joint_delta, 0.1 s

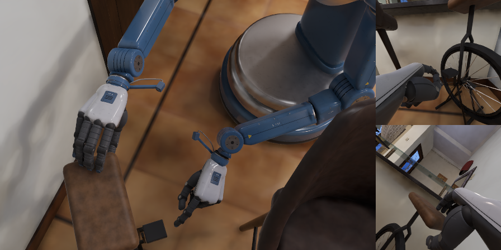R joints 50 -1 -55 61 55 -12 -17, 911 302 701, 46 56 -69, 44 53 73, 86, tips 22 13 176, 30 119 178, 6 122 178, -18 121 172, -38 119 157. L joints -2 13 -7 87 -42 -44 109, 725 409 355, 62 -6 -78, -38 -90 -23, 0, tips 46 -111 134, 41 -156 172, 8 -57 91, -14 -53 84, -31 -53 77. Torso joints 155. Camera 890 751 1708, -20 -40 -89, -91 41 2

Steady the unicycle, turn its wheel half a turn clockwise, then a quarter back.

R518495472476523521502492t500504500i500496500m500495500r500496500l499504498 L526491497478532475517500t500500500i500500501m500500500r500500500l500500500
